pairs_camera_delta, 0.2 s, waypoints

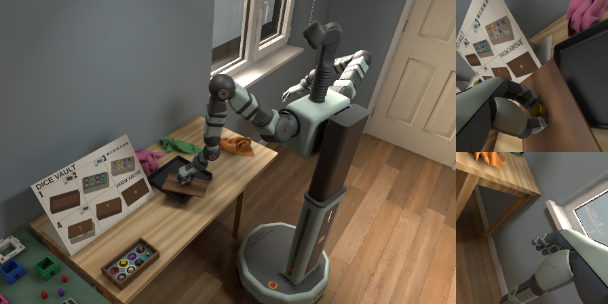R 374 -290 2157, -9 79 61, -99 -12 0, 81, tips 13 -10 103, 18 89 104, 3 90 105, -11 90 102. L -176 130 1570, -8 78 62, 99 -1 13, 15, tips 13 -26 104, 20 -54 105, 5 -52 104, -9 -36 47. Base. Camera 1194, 8 -78 -62

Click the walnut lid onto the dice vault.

R: position x=+0 y=+0 z=+0 rotation rx=+0.0 ry=+0.0 rz=+0.1 | L: position x=-7 y=+18 z=-22 rotation rx=+0.4 ry=-5.7 rz=-4.2 grip=-14 thumb thumb_x=+0 thumb_y=-9 thumb_z=-2 index index_x=-1 index_y=+6 index_z=-1 middle middle_x=+0 middle_y=+2 middle_z=+0 ring ring_x=+0 ring_y=+1 ring_z=+1 | base forward=+0 left=+0 turn_left=+0.0
